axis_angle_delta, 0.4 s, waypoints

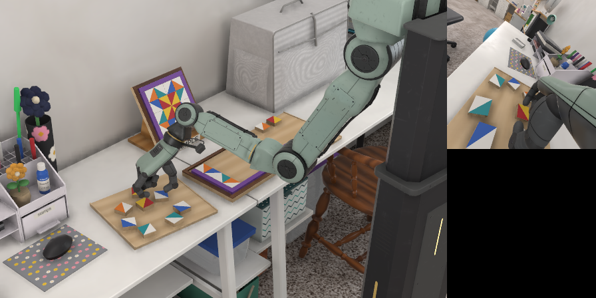R 572 304 55, 0 -1 -100, 22 98 -1, 25, tips 22 25 129, 22 87 131, 8 53 89, -13 48 80. Base. Camera -896 1241 1283, 66 -54 -53, -63 -78 1

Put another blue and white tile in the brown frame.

position: -2.8 11.6 -2.2; rotation: 0.05 -0.04 -1.00 11.6; gripper: 2.5; thumb: 0.0 -0.1 0.0; index: 0.0 0.0 0.0; middle: 0.0 0.0 0.0; ring: 0.0 0.1 0.0
base: 0.0 0.0 0.0
